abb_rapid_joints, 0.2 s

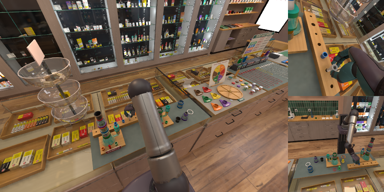R joints 3 58 -14 85 -102 -42 63, 631 -21 91, 0 0 -100, 71 70 0, 14, tips 15 33 124, 24 62 125, 7 62 125, -10 41 58, -22 40 53. Torso joints 932. Base. Camera 20 119 865, 68 -31 -67, -41 -91 0
MoveAbsJ [3.1,58.5,-14.0,84.7,-101.9,-41.6,63.1], vmax, fine, tool0;
g_MoveTo 14.2;
Set_thumb [15.1,32.9,124.3];
Set_index [24.3,62.4,125.3];
Set_middle [6.7,61.8,125.2];
Set_ring [-10.0,40.6,58.2];
Set_little [-21.7,40.1,52.9];
Set_torso [932.1];
Set_base [0.0,0.0,0.0];

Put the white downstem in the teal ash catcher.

MoveAbsJ [4.6,55.4,-17.2,83.5,-106.6,-46.9,66.7], vmax, fine, tool0;
g_MoveTo 0.0;
Set_thumb [16.1,44.2,121.2];
Set_index [23.1,55.8,123.4];
Set_middle [6.4,56.9,123.3];
Set_ring [-10.0,41.6,56.2];
Set_little [-21.7,41.1,50.9];
Set_base [-0.1,0.1,0.0];
